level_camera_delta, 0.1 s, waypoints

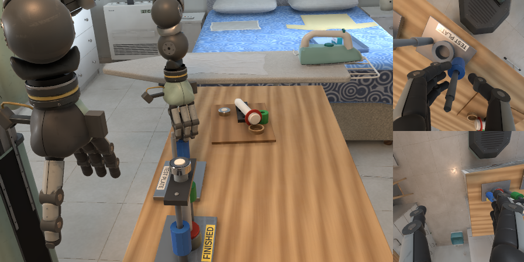R -182 334 450, 0 100 0, 19 0 98, 126, tips 0 -75 145, 23 74 147, 0 74 147, -23 74 147. L -71 511 959, 1 100 -8, -40 8 91, 43, tips 0 28 145, 23 -22 145, 0 -33 147, -23 -25 146. Base. Camera 1494, -3 47 88, 100 6 0

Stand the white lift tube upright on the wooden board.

R500500501500500500500i500500500m500500500r500500500 L530460530501482501523t500514500i500482501m500491499r500485500 B500500500
